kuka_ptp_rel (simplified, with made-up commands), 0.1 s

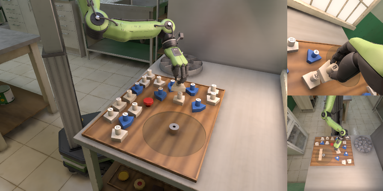R joints -2 41 88 -84 87, 394 -540 136, -1 -8 -100, 8 -99 8, 16, tips 15 32 124, 24 63 125, 7 62 125, -10 43 55. Torso joints 864. Base. Camera -8 -1212 568, 28 78 -56, 94 -34 -1

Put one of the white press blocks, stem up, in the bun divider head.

GRIP(0.4)
SET_thumb({thumb_x 0.0, thumb_y 1.0, thumb_z -0.1})
SET_base({forward 0.0, left 0.0, turn_left 3.40})
